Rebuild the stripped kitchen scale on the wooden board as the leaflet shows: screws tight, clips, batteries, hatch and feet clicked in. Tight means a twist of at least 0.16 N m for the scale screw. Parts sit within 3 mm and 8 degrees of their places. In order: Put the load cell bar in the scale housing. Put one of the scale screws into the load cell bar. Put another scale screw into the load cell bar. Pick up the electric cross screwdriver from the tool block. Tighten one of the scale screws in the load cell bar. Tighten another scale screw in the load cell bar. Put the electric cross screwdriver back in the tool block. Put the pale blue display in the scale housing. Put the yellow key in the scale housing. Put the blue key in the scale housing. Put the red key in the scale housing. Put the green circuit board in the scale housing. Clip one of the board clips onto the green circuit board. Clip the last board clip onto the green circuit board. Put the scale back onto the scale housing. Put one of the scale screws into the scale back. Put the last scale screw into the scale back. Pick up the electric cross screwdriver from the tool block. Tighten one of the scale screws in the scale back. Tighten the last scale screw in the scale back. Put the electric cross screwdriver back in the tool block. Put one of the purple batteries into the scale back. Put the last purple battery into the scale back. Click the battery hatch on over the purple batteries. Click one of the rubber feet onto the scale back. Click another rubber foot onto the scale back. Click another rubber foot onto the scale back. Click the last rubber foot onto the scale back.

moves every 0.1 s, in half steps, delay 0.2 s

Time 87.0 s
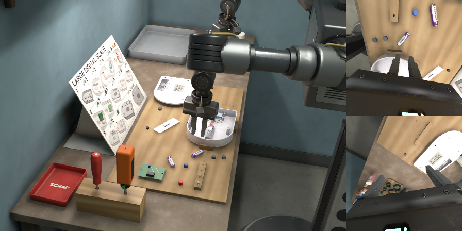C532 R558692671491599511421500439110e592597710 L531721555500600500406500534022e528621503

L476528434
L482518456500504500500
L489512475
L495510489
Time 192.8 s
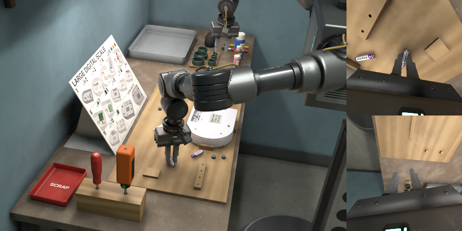C532 R559692671499599514401500488030e589594707 L510733537500600500404500471013e531636487

L529458575498520500500e483466559
L535454590500524500500e484448579
L538454598500526500500e486450584
L540460598500528500500e490462584
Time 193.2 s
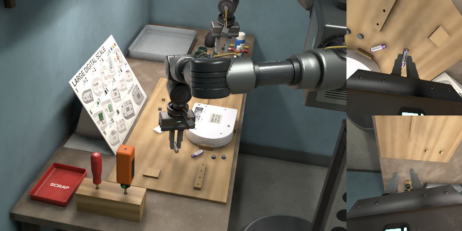C532 R560692671499599514401500488030e589594706 L514723546500600500402500480013e529629493

L542478598500526498500
L541492600500526498500
L538506596500526500500
L536508592502526500500
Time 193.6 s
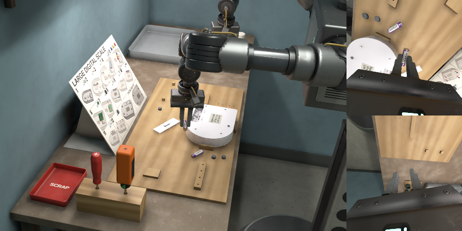C532 R560692671499599514401500488030e589594707 L521715564500600500400500497013e527621511

L532512579502522500500
L526514561500516500500
L517516542500512500500
L511514525
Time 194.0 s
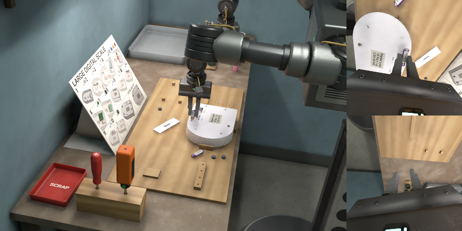C532 R559692671499599514401500488030e589594706 L530717585500600500401500517013e528624530

L505518509502504500500e501504510
L500520502e500508504
L500514500
hold
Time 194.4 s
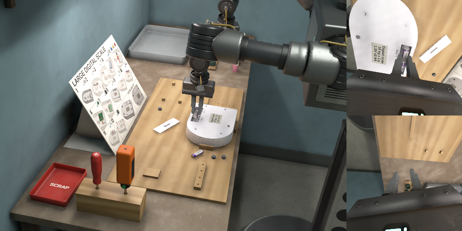C532 R559692671499599514401500488030e589594706 L532720592501600500403501523013e529626537

L500500500
hold
hold
L500508500
L500516500
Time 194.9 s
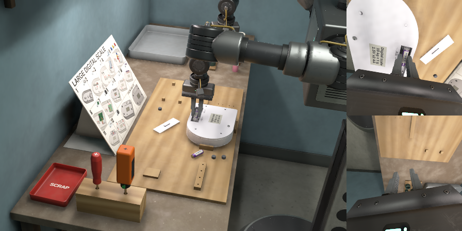C532 R560692671499599514401500488030e589594706 L532722592500600500403500523013e529627537

L500514502
hold
hold
hold
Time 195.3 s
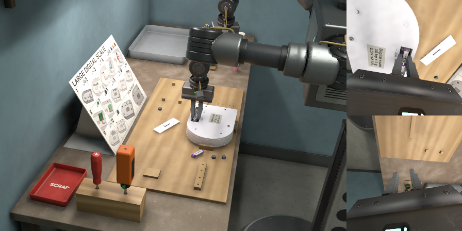C532 R559692671499599514401500488030e589594707 L532724592501600500403500523013e529629537

hold
L500500498500500502514
L500500498500500500504
hold
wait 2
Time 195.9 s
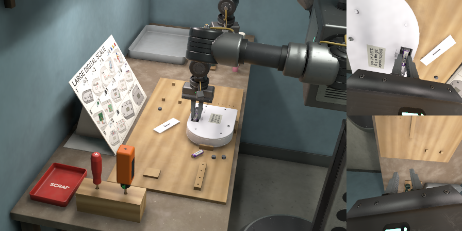C532 R559692671499599514401500488030e589594707 L532724592500600500403500524014e529629537

hold
hold
hold
hold
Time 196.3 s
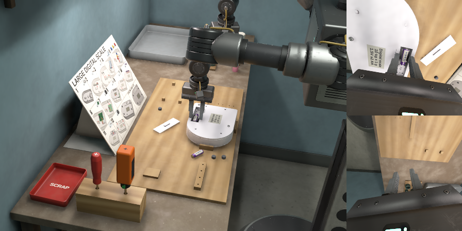C532 R559692671499599514401500488030e589594706 L532724592500600500403500523022e529629537

hold
L500498500
L500490500
L500484500
L500486500
hold
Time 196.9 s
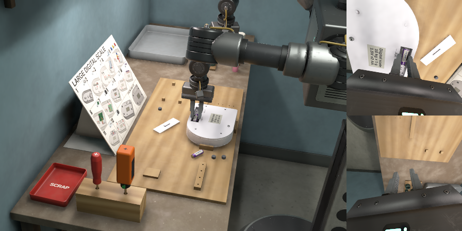C532 R559692671499599514401500488030e589594706 L532724592501600500403500523017e529628537

hold
hold
L500500500500500502483
hold
L502500498
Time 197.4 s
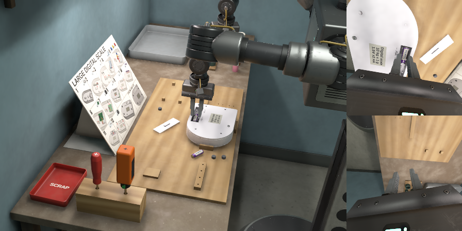C532 R559692671499599514401500488030e589594706 L532722592500600500403500523017e529627537

hold
L500504500
L500508500
L500512500
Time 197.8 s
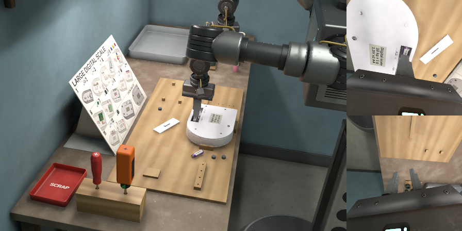C532 R560692671499599514401500488030e589594706 L532722592500600500403499523000e529627537

L500514500
L500514500
L500516500
L500514500
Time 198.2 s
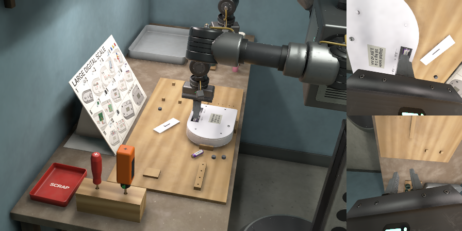C532 R560692671499599514401500488030e589594706 L532724592500600500403500523000e529629537

L500510500
hold
hold
L500488500
L501468494500502498521
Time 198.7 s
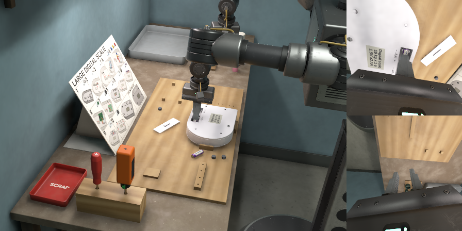C532 R560692671499599514401500488030e589594707 L532725592499600500403499523000e529630537

L501460472500510500500
L505466445500520500500
L506478415500532500500e493468426
L505488397500540500500
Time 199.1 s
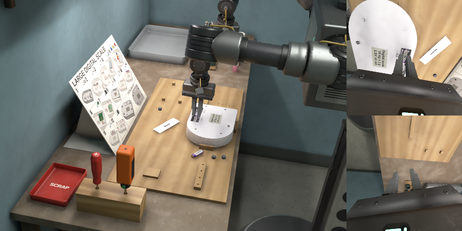C532 R559692671499599514401500488030e589594707 L532719588500600500404500528016e528626534

L507498390500544498500
L507506392500544498500
L507520408498536500500
L505536425498528500500
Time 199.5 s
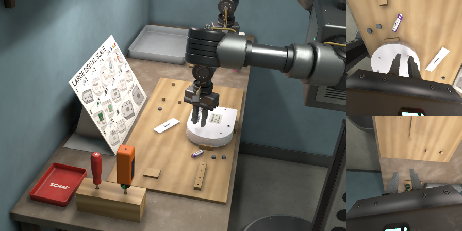C532 R559692671499599514401500488030e589594707 L534717567500600501416500555021e527621515

L504550449500520500500
L502552469500512500500
L500538486e500520496
L500520496500502500500
